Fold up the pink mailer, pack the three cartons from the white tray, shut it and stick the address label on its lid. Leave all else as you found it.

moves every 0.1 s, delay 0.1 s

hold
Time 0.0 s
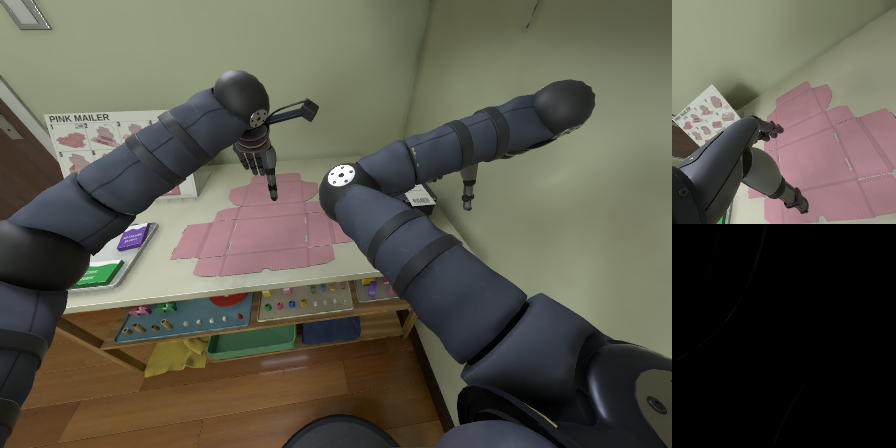C542 R566572359500600500464500593096t515488623i521606624m504606625r487607622l472604602e507551323 L463570365500600500536500407096t515512623i521394624m504394625r487393622l472396602e415550290 E479542

R486501502501500500500e490511494 L489504492501501500500
R468503505503500501500 L473509481501503500500
R470502503 L471509481501502500500
R486500500e496513496 L484505490
hold
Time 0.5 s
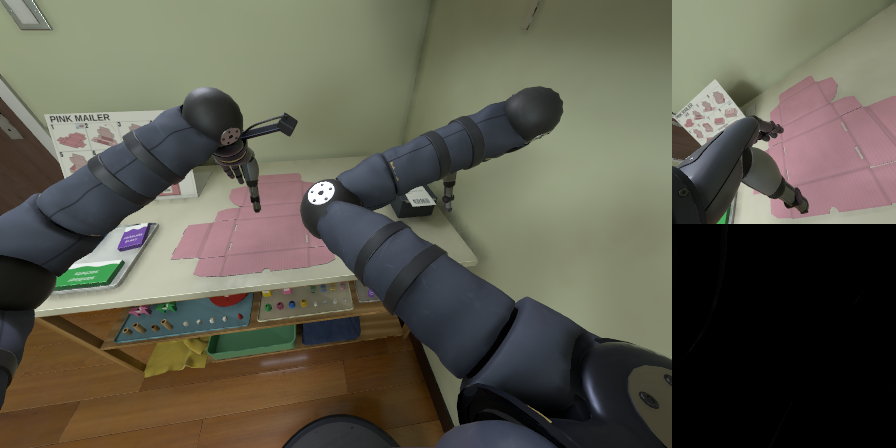C542 R557573361500600503464497593096t515488623i521606624m504606625r487607622l472604602e501554319 L455574359500600502533502406096t515512623i521394624m504394625r487393622l472396602e407555286 E479542

hold
hold
hold
R498498499
R499499499 L499499500
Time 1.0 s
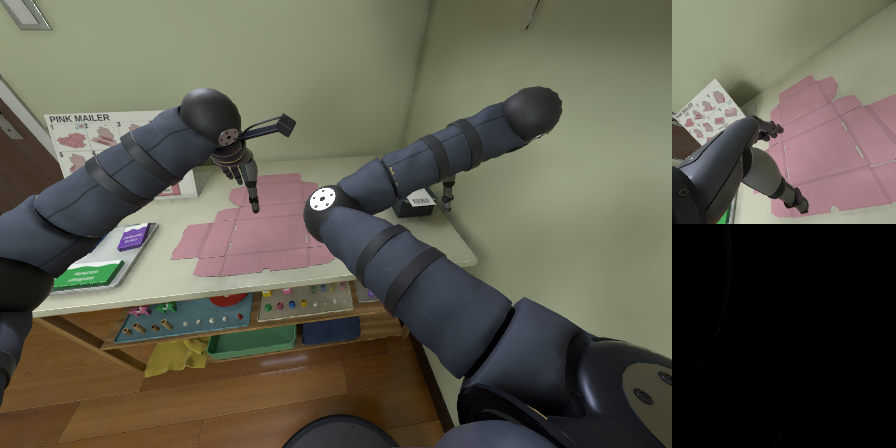C542 R556573360499600503464497593096t515488623i521606624m504606625r487607622l472604602e501557319 L454574359500600501533501406096t515512623i521394624m504394625r487393622l472396602e405555285 E479542

R499499499 L498499499
hold
hold
hold
hold
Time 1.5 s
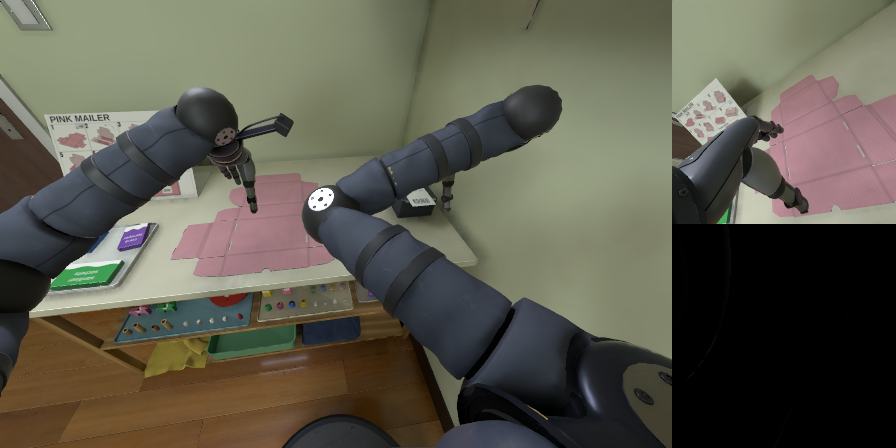C542 R556573360499600503464497593096t515488623i521606624m504606625r487607622l472604602e501557319 L453573358500600501533501406096t515512623i521394624m504394625r487393622l472396602e404555285 E479542

L484504489501502500500
L466508477502504501500
L458510472502504501500
L459510472501504500500
L461509473501504500500e464510461
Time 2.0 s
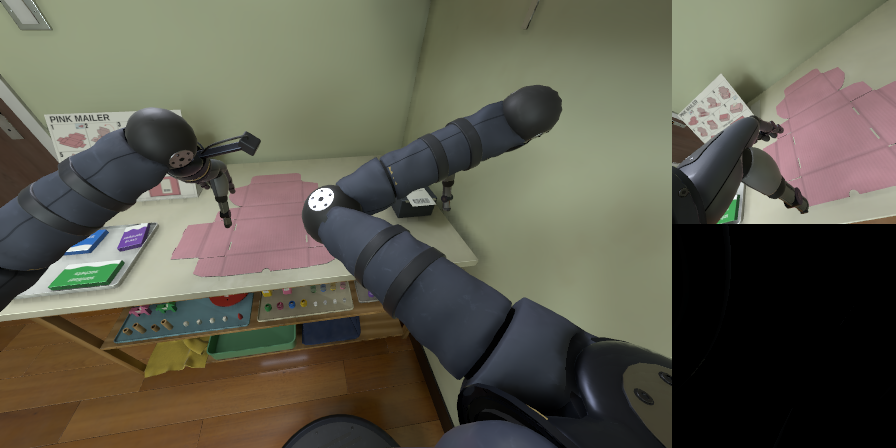C542 R556573360499600503464497593096t515488623i521606624m504606625r487607622l472604602e501557319 L440577349499600504529504404096t515512623i521394624m504394625r487393622l472396602e393559276 E479542

L461509474501504501500e466508458
R500500500 L460509473501504501500e470508457
L460510473502504500500e472509452
L460510473502504500500e476506451
L463509475501504501500e481503454
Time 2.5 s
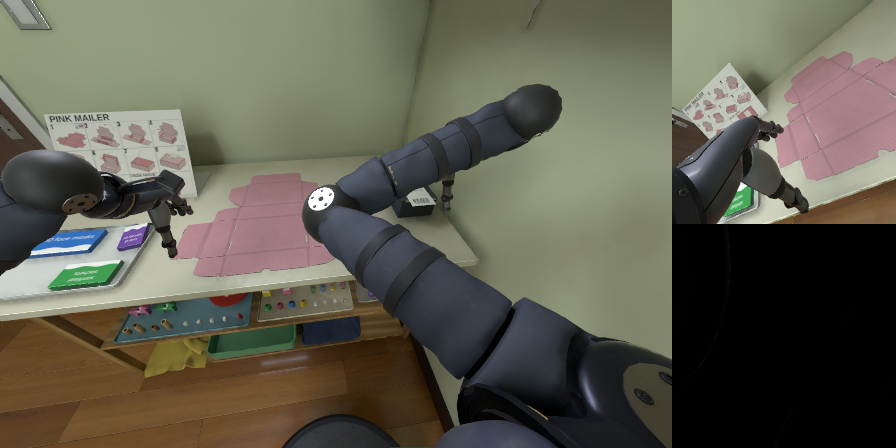C542 R556573360499600503464497593096t515488623i521606624m504606625r487607622l472604602e501557318 L418582334499600508521508403096t515512623i521394624m504394625r487393622l472396602e375565252 E479542

L478505484
L493501495
hold
hold
hold
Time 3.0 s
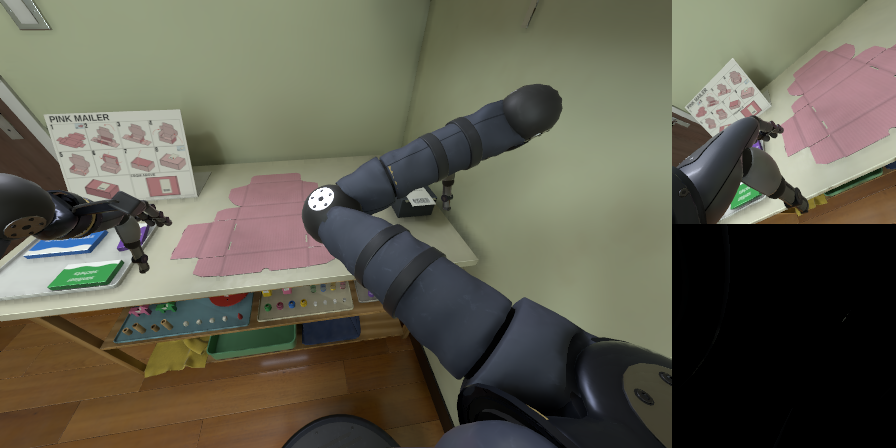C542 R556573360499600503464497593096t515488623i521606624m504606625r487607622l472604602e500557318 L410584329498600508518509402096t515512623i521394624m504394625r487393622l472396602e370565239 E479542

hold
L501500500
L503500501
hold
hold
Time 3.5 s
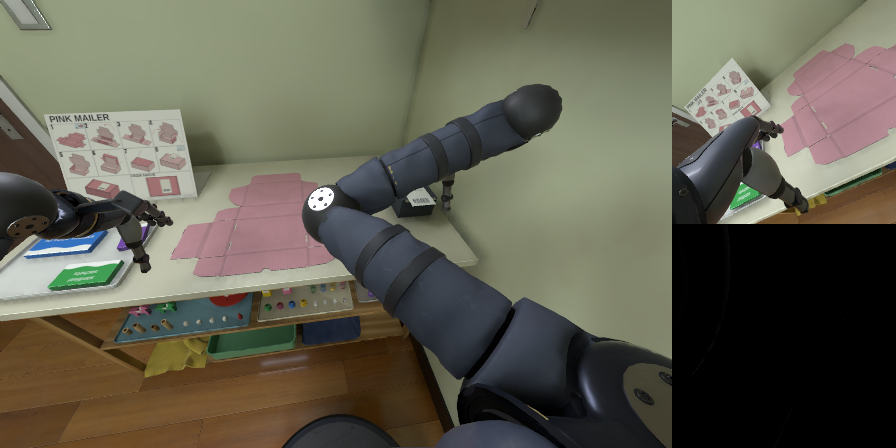C542 R556573360499600503464497593096t515488623i521606624m504606625r487607622l472604602e500557318 L410584329498600508518508402096t515512623i521394624m504394625r487393622l472396602e370565240 E479542

hold
B497500504
B488500514
B475499527
R500498496 L500498495 B463499540
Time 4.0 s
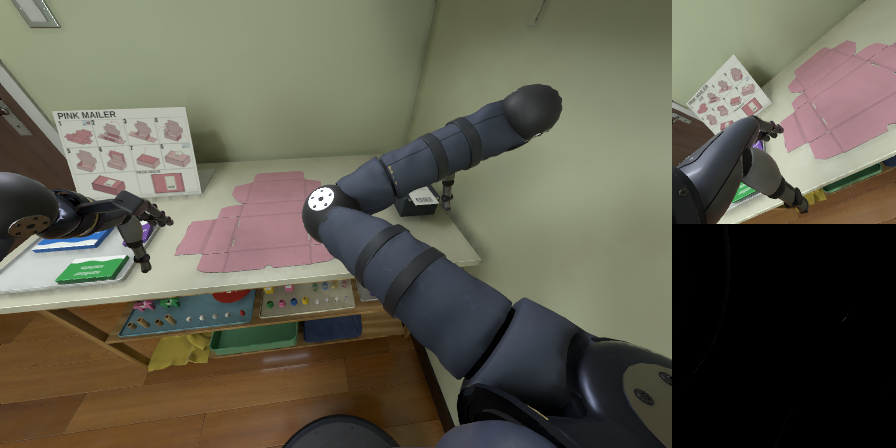C542 R556573360499600502464498593096t515488623i521606624m504606625r487607622l472604602e501557318 L410584329498600508518508402096t515512623i521394624m504394625r487393622l472396602e370565241 E479542

R499497495 L499497494 B454498551
B446497560
R500500500 B440496566
B437496568
R501499499 L501499498 B437496568
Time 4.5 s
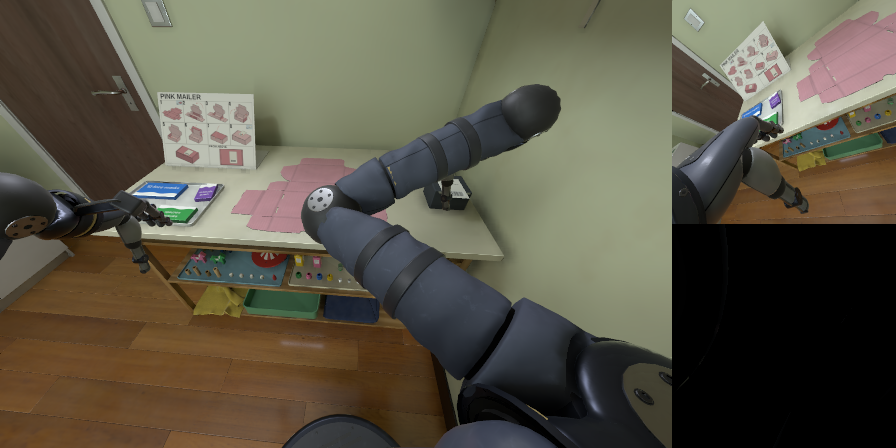C542 R555573360499600503464497593096t515488623i521606624m504606625r487607622l472604602e502557321 L410584329498600508518508402096t515512623i521394624m504394625r487393622l472396602e370565246 E479542

B439496566
B443497561
B450497553
L501500502 B460498544
B471499531
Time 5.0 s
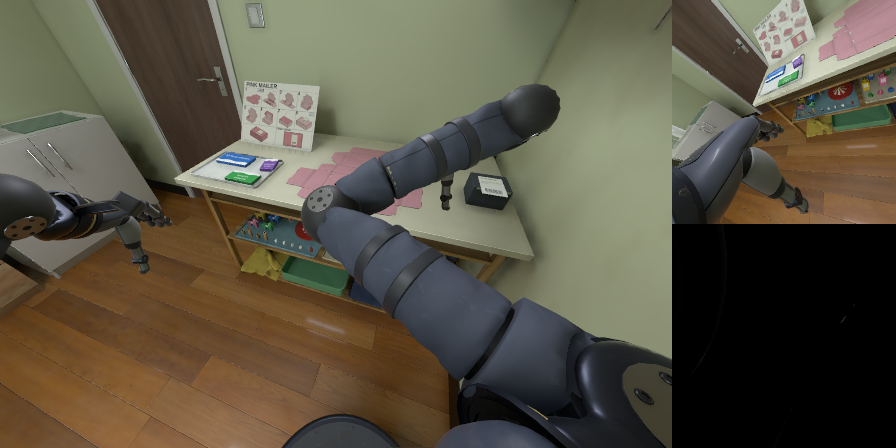C542 R555572361499600503464497593096t515488623i521606624m504606625r487607622l472604602e501557321 L410584329498600509518509402096t515512623i521394624m504394625r487393622l472396602e369565245 E479542

R501502502 L501501504 B482499517
B494499509
L501501503 B507500511
R500501502 B517500524
R498501503 B526500540
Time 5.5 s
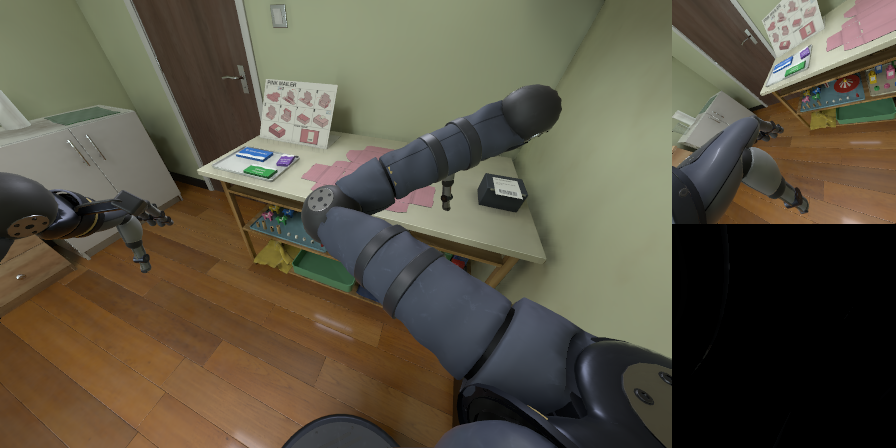C542 R555573360499600503464497593096t515488623i521606624m504606625r487607622l472604602e501557318 L410583329498600509518509402096t515512623i521394624m504394625r487393622l472396602e370565241 E479542

L497502500 B535501554
R497500501 L497501499 B542502565
R497500501 B546503571
B549503574
B549503574
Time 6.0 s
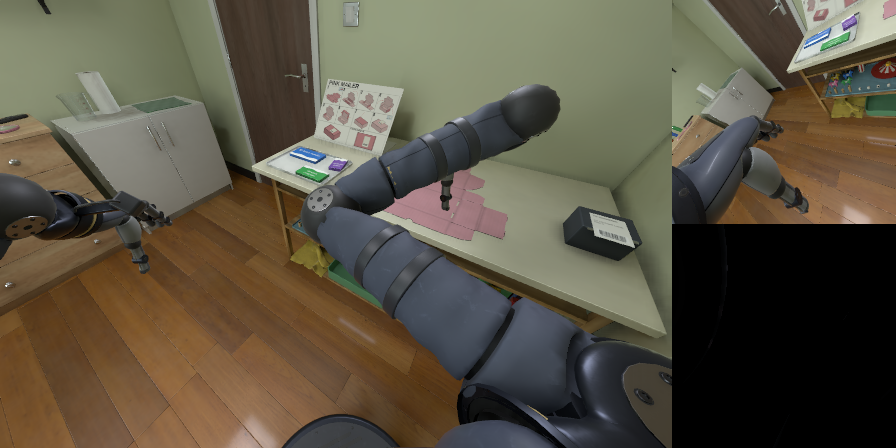C542 R555573360499600503464497593096t515488623i521606624m504606625r487607622l472604602e504557316 L410584329498600508518508402096t515512623i521394624m504394625r487393622l472396602e371565240 E479542

B547503571
B543503565
B537502556
B529502543
R502499498 L502498499 B520501529
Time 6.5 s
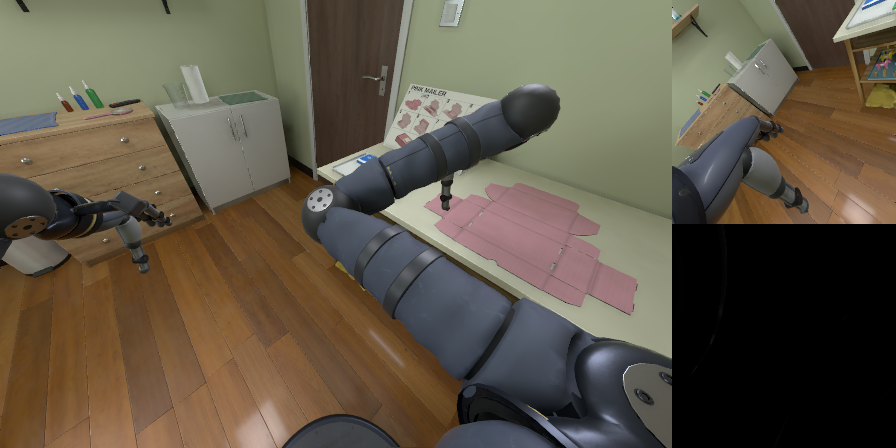C542 R555573360499600503464497593096t515488623i521606624m504606625r487607622l472604602e503557316 L410584329498600508518508402096t515512623i521394624m504394625r487393622l472396602e371565240 E479542

B510501514
R504499498 L503498499
hold
R501500499
hold
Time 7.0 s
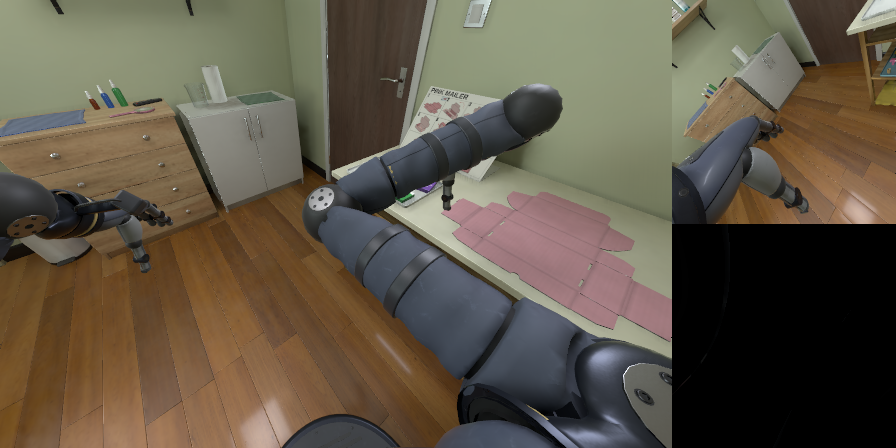C542 R556573360499600503464497593096t515488623i521606624m504606625r487607622l472604602e500557319 L410584329498600508518509402096t515512623i521394624m504394625r487393622l472396602e370565240 E479542

hold
hold
hold
R513499508503502494500e506515505 B500500500
R524498517507505487500e515530509
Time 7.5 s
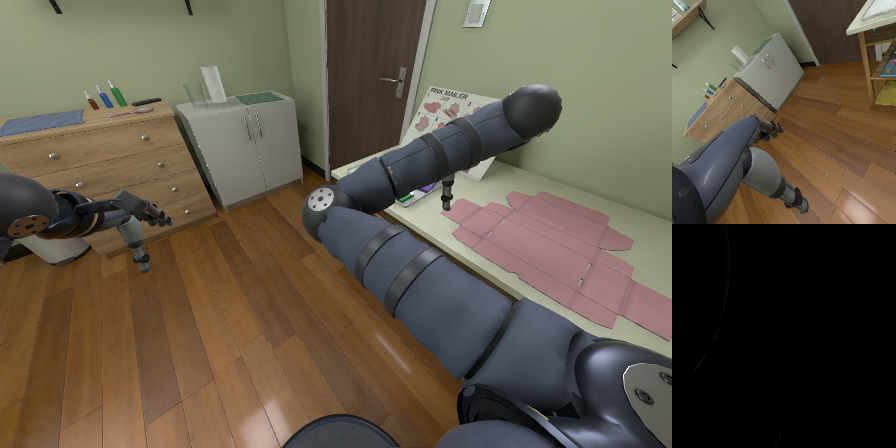C542 R556573361500600504465497593096t515488623i521606624m504606625r487607622l472604602e500557319 L410584329498600508518509402096t515512623i521394624m504394625r487393622l472396602e370565240 E479542

R529499521508505485500e520536510
R528499521508505485500e522537508
R522500523510506486500e520539503
R514501527512506488500e517540498
R501502534514505492500e513542492
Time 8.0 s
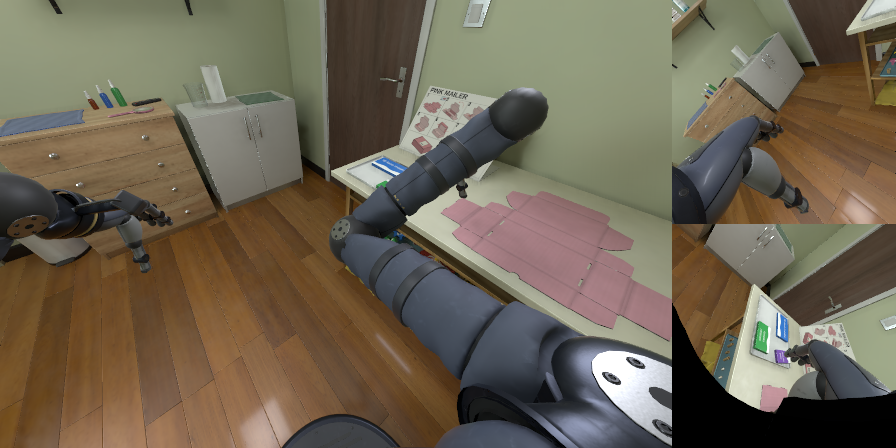C542 R571572373528594518473490596096t515488623i521606624m504606625r487607622l472604602e510575323 L410584329498600508518509402096t515512623i521394624m504394625r487393622l472396602e370565240 E479542

R491503540516505495500e514544488
R487504542517505496500e517545485
R485504543518505496500e521543485
R485504543518505496500e525539486
R484504543518505497500e529534487
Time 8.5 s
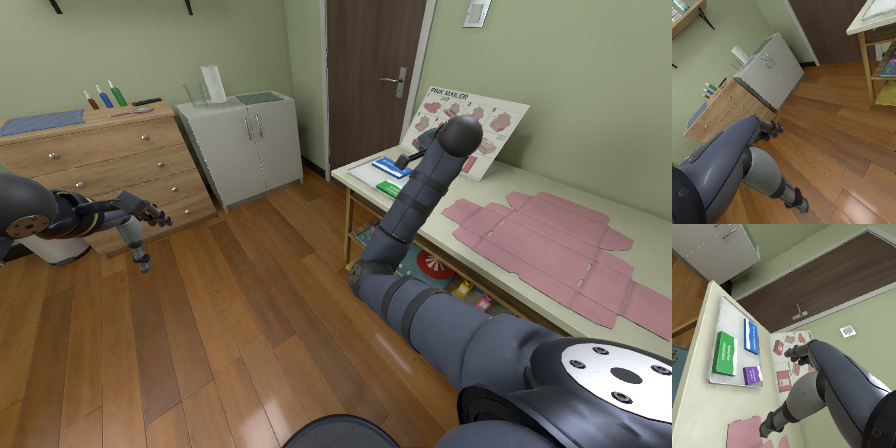C542 R566573396540582541480464591096t515488623i521606624m504606625r487607622l472604602e520598317 L410584329498600508518509402096t515512623i521394624m504394625r487393622l472396602e370565240 E479542

R484504543518505497500e532527490
R486505540517505497500e525519493
R492503525511503498500
R497500508505500499500
hold
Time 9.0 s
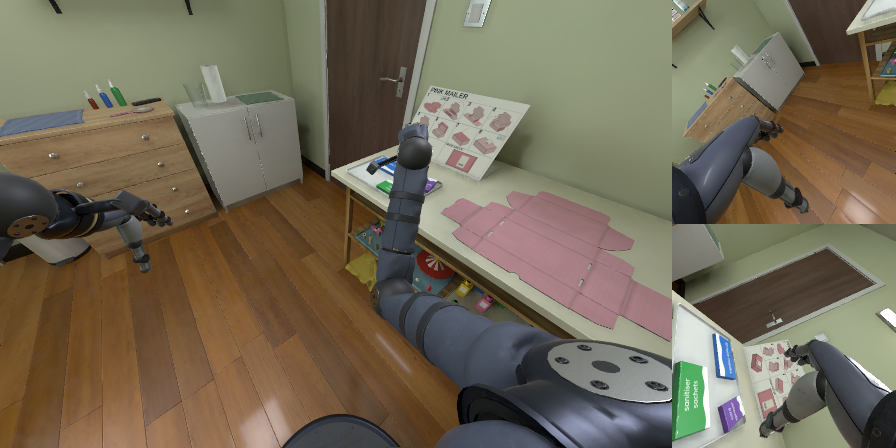C542 R560575415547568556485443581096t515488623i521606624m504606625r487607622l472604602e532610313 L410584329498600508518508402096t515512623i521394624m504394625r487393622l472396602e370565240 E479542

hold
hold
hold
R501500501
R503500501
R503500501
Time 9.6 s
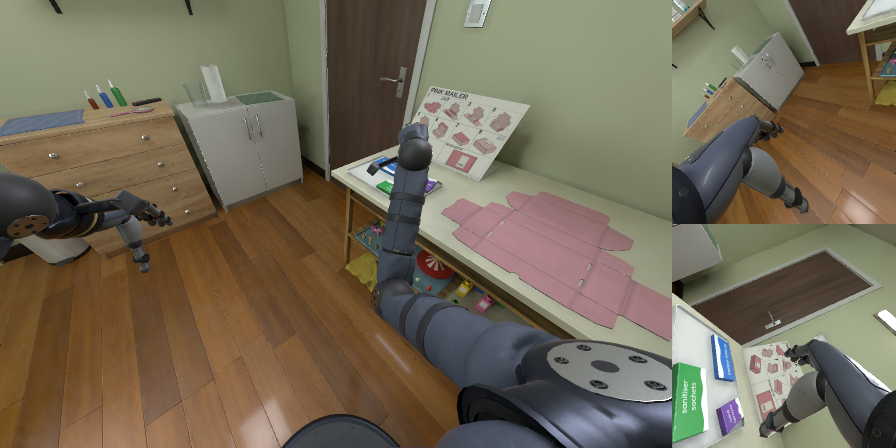C542 R560574415547567557484443580096t515488623i521606624m504606625r487607622l472604602e533610313 L410584329498600508518509402096t515512623i521394624m504394625r487393622l472396602e370565240 E479542

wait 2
R500500500
hold
R501500500500501500500
R504497500500501497500
R508493501502502493500
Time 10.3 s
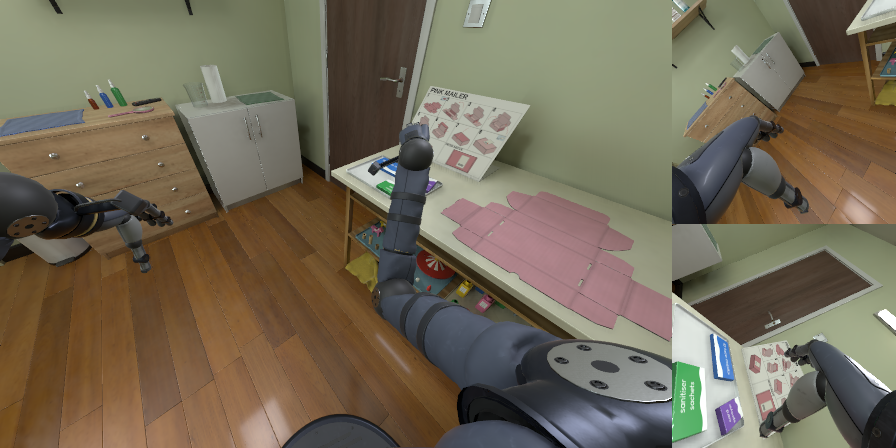C542 R561575415547567557485443580096t515488623i521606624m504606625r487607622l472604602e533610313 L410584329498600508518509402096t515512623i521394624m504394625r487393622l472396602e370565240 E479542

R513489501503503489500
R518484501504504483500e518503502
R522478501505506478500e525503503
R523473500506507473500e527503503
R522467499506507468500e530503502
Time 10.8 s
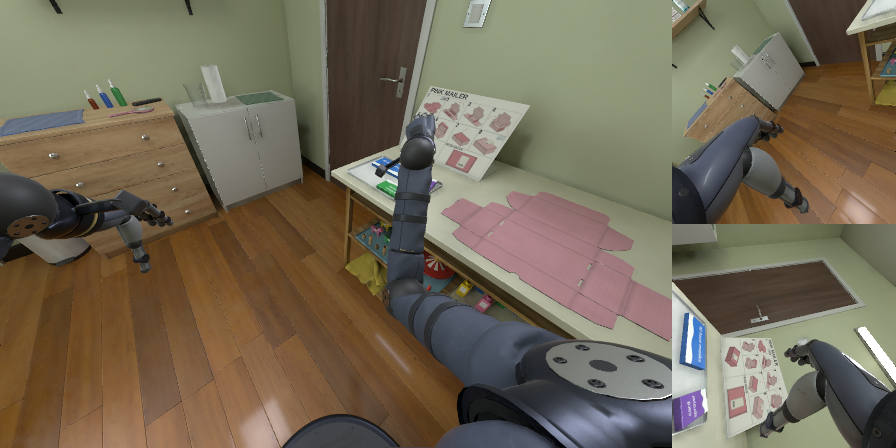C542 R569566416567549557475443578096t515488623i521606624m504606625r487607622l472604602e540611314 L410584329498600508518509402096t515512623i521394624m504394625r487393622l472396602e370565240 E479542

R519462498506507463500e535501502
R513459497506507458500e539500500
R504458496506507454500e542499499
R493459496506507450500e546496497
R482465496505507445500e549494495
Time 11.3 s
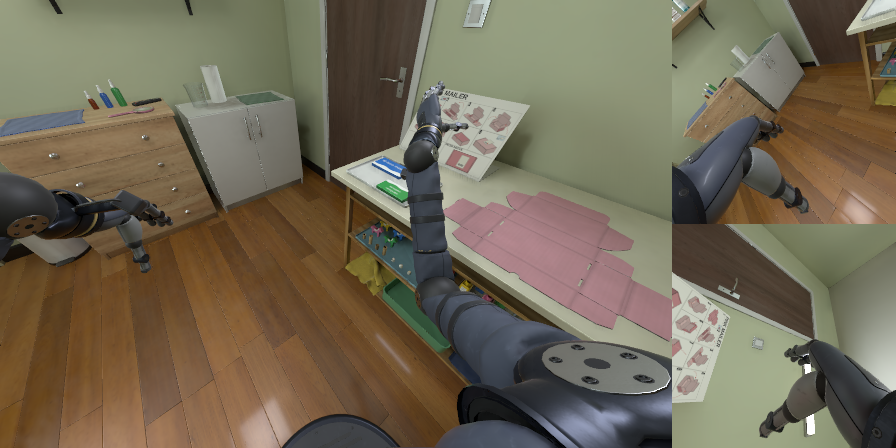C542 R578543415586483548450462578096t515488623i521606624m504606625r487607622l472604602e560611315 L410584329498600508518509402096t515512623i521394624m504394625r487393622l472396602e370565240 E479542

R471475497504507441500e550491493
R459489499503506437500e551487491
R445502498503504431500
R429512492505502427500
R416514482510499429500e527481499
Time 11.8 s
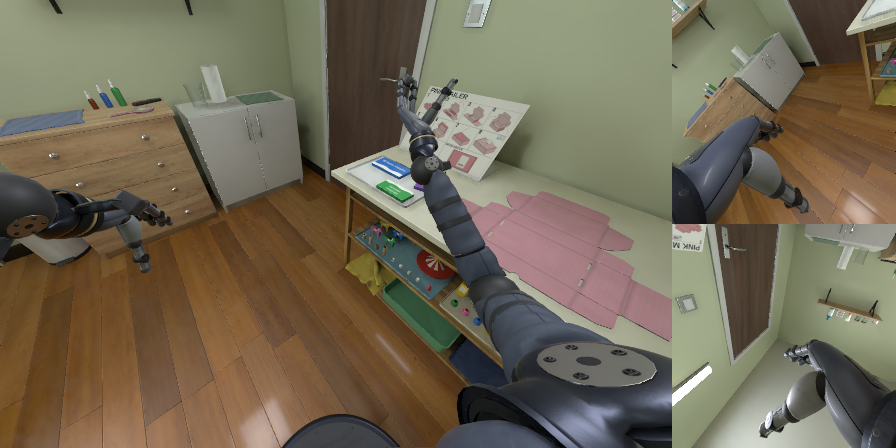C542 R556530412520409535449521583096t515488623i521606624m504606625r487607622l472604602e587605311 L410584329498600508518509402096t515512623i521394624m504394625r487393622l472396602e370565240 E479542

R411514471516496434500e509487504
R412515462521493439500e501489508
R421520459524493442500e498489510
R432526456526491445500e496488511
R446533458527491447500e497487511
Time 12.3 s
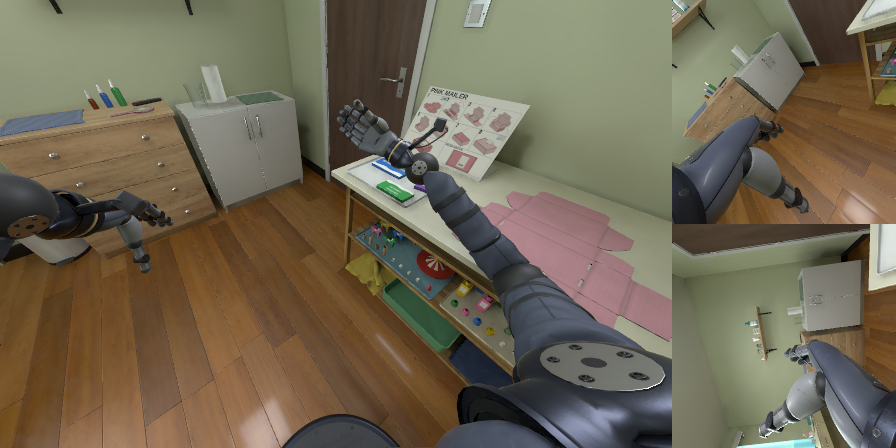C542 R507541395417445506485533593096t515488623i521606624m504606625r487607622l472604602e594597313 L410584329498600508518508402096t515512623i521394624m504394625r487393622l472396602e370565240 E479542

R460538462528491449500e497488510
R474540468528491451500e496489510
R487539474526491453500e496489509
R497537480524492456500e497489508
R505533485522492459500e498489507
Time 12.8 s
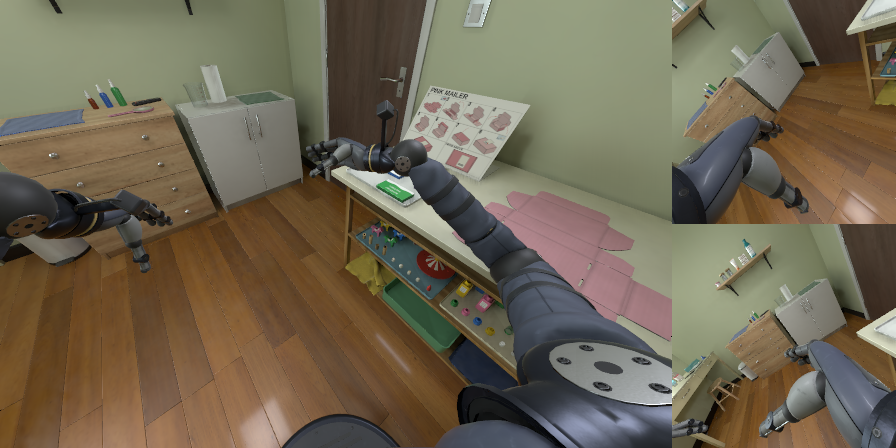C542 R488566376409539487483495599096t515488623i521606624m504606625r487607622l472604602e592591318 L410584329498600508518508402096t515512623i521394624m504394625r487393622l472396602e370565240 E479542

R512528490519492462500e498490507
R517522493517493466500e498491506
R518517495515495469500e498492505
R519513496512496473500e498492504
R518509497509496477500e498493504
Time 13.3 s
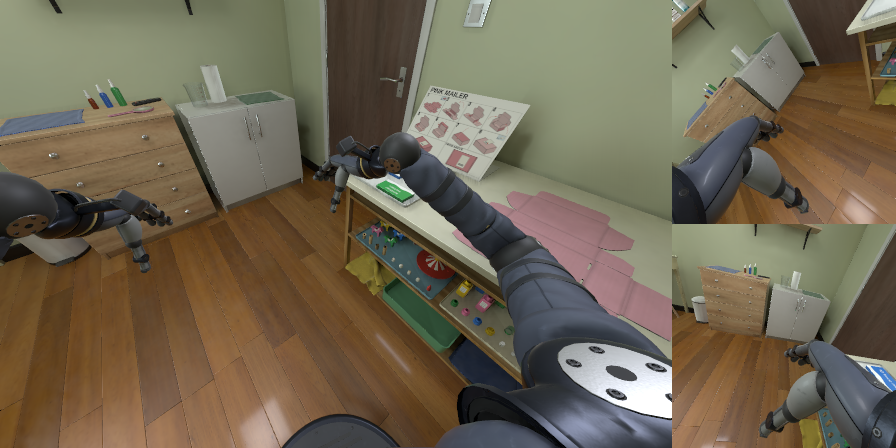C542 R496583371457590502461479590096t515488623i521606624m504606625r487607622l472604602e591586321 L410584329498600508518508402096t515512623i521394624m504394625r487393622l472396602e370565240 E479542

R516506498508497481500e499495503
R513504499506498485500e498495503
R510502499504498489500e499497502
R506501500502499493500
R502500500501500497500
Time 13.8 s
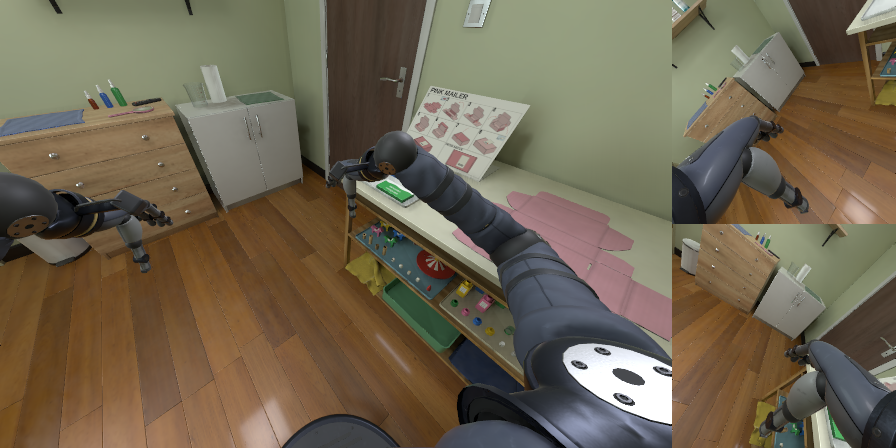C542 R505586371488598514450482585096t515488623i521606624m504606625r487607622l472604602e590583323 L410584329498600508518508402096t515512623i521394624m504394625r487393622l472396602e370565240 E479542

hold
hold
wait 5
R500500499
B501500495
R500500500 B503500488
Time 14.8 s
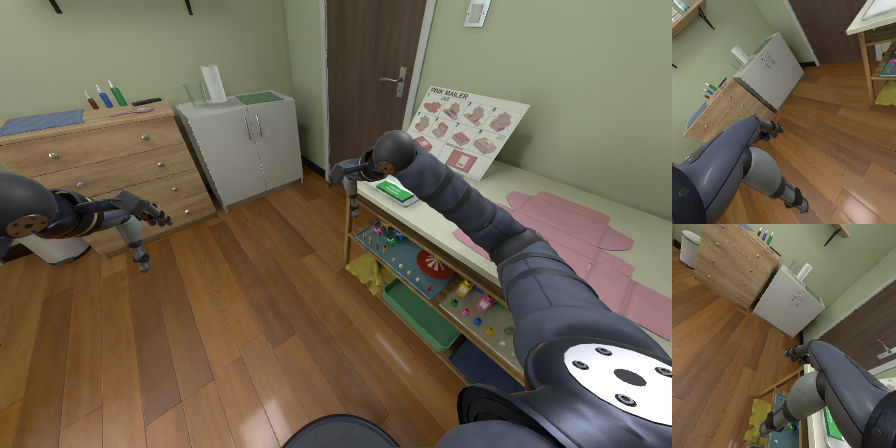C542 R506586371491598515450483585096t515488623i521606624m504606625r487607622l472604602e590583323 L410584329498600508518509402096t515512623i521394624m504394625r487393622l472396602e370565240 E479542

B506500479
R501501501 L501500501 B508500472
B510500464
R501500500 L501500501 B512500457
B515499450
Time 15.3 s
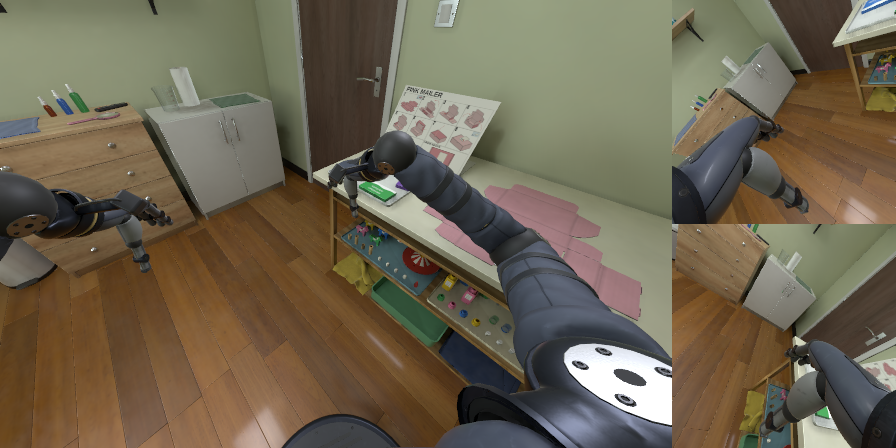C542 R506586371491598515450483585096t515488623i521606624m504606625r487607622l472604602e589583324 L410584329498600508518509402096t515512623i521394624m504394625r487393622l472396602e370565237 E479542

B516499443
R501501501 L501500501 B518499438
B519499434
B520499430
B521498425
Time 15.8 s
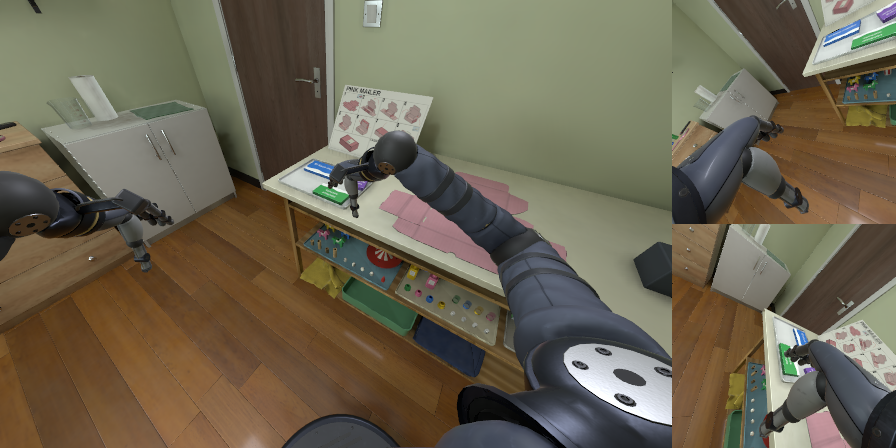C542 R506586371491598515450483585096t515488623i521606624m504606625r487607622l472604602e588583324 L411584329498600508518508402096t515512623i521394624m504394625r487393622l472396602e370565236 E479542

R501500500 B522498422
L501500501 B523498420
B524498419
B524498418
B523498419
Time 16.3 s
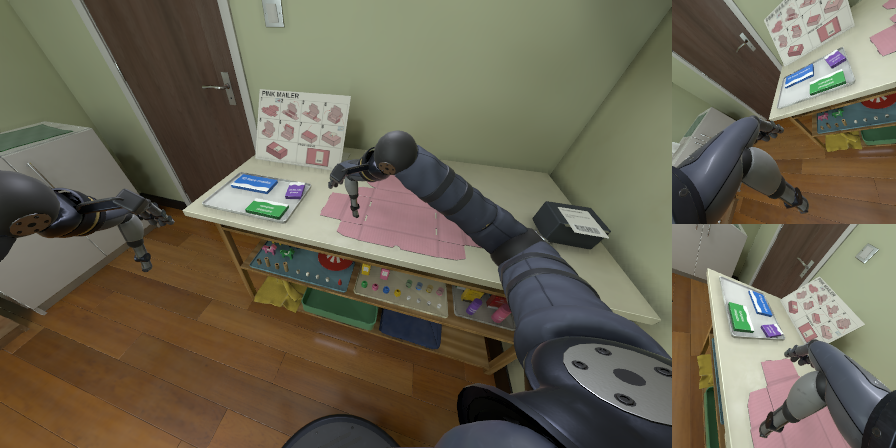C542 R507586371491598515450483585096t515488623i521606624m504606625r487607622l472604602e588583324 L411584329498600508518508402096t515512623i521394624m504394625r487393622l472396602e370565235 E479542

B523498419
B523498421
B522498424
B521498427
R500499499 B520498431
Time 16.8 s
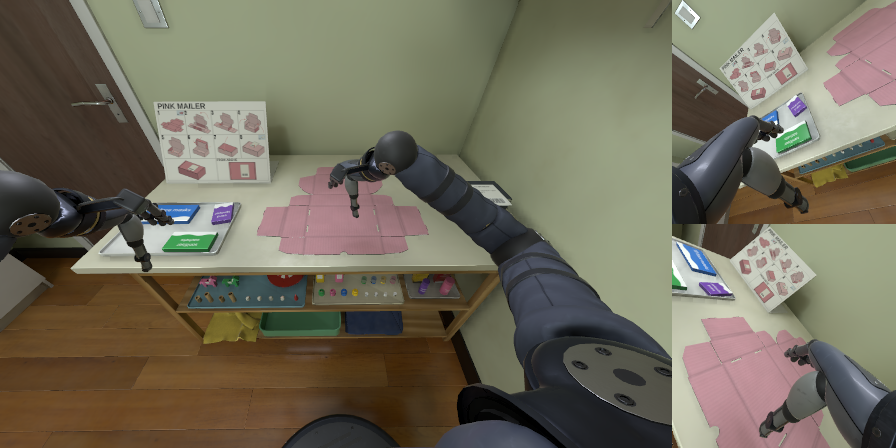C542 R507586371491598515450483585096t515488623i521606624m504606625r487607622l472604602e588583324 L411584329498600508518508402096t515512623i521394624m504394625r487393622l472396602e370565235 E479542

B519498436
B517499441
B515499447
B513499452
B512499458
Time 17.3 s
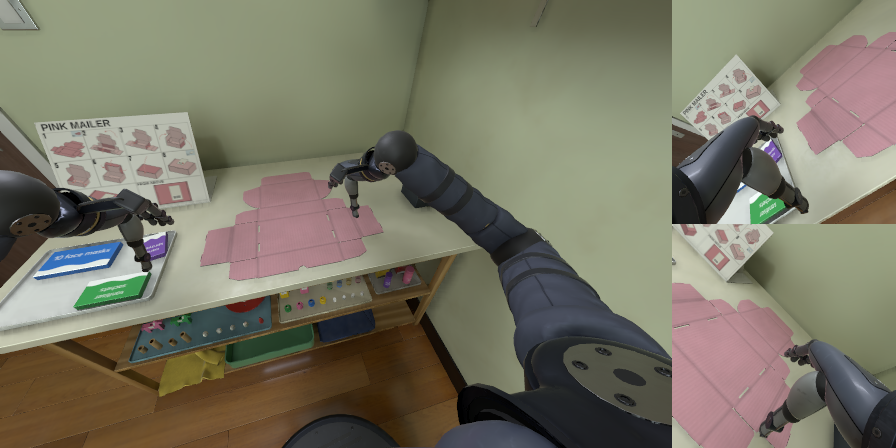C542 R506586371491598515450483585096t515488623i521606624m504606625r487607622l472604602e589583323 L411584329498600508518508402096t515512623i521394624m504394625r487393622l472396602e370565237 E479542

R499500500 L499500499 B510499466
L499500499 B507499474
B505499482
L500499498 B503499489
R499499499 L499499498
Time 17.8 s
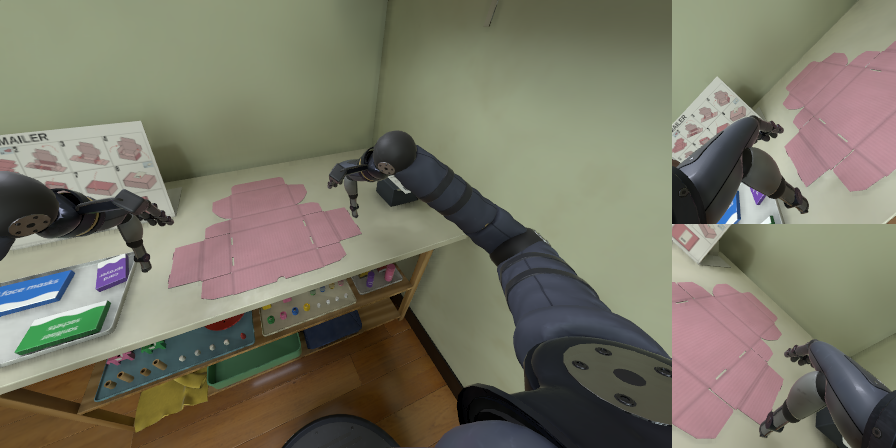C542 R506586371491598515450483585096t515488623i521606624m504606625r487607622l472604602e590583323 L411584329498600508518508402096t515512623i521394624m504394625r487393622l472396602e370565240 E479542

L499500499
hold
hold
hold
R500499500 L500499500 B500500500
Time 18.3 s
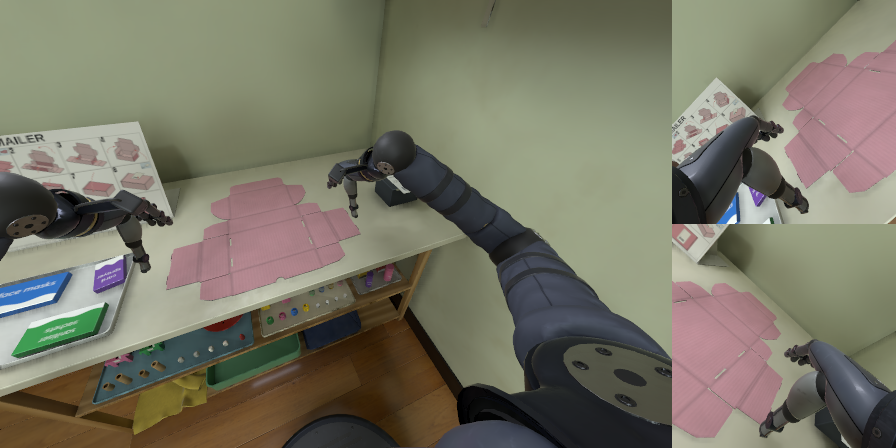C542 R506586371491598515450483585096t515488623i521606624m504606625r487607622l472604602e590583323 L410584329498600508518509402096t515512623i521394624m504394625r487393622l472396602e370565240 E479542

R500495500e500496500 L500496500e500496500
R500490500e500490500 L500490500e500490500
R500485500e501484500 L500484500e500484500
R500480499e500481500 L500480499e500481500
R500476499e499478501 L500476499e500478501
